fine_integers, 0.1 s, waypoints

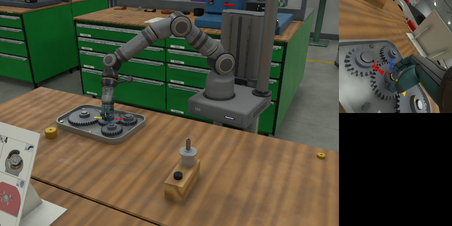R 509 -262 46, 0 0 -100, 92 39 0, 39, tips 12 14 105, 17 66 106, 3 66 106. Base. Camera 1419 663 669, -74 -51 -43, -57 82 -1
50933,-26240,4588,17283,26195,-2,3927,1218,1382,10460,1743,6580,10558,294,6559,10578,0,0,0

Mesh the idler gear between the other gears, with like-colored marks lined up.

50939,-26249,4505,17499,26118,38,5054,1218,738,10460,1737,7142,10557,297,7011,10576,2,-57,1
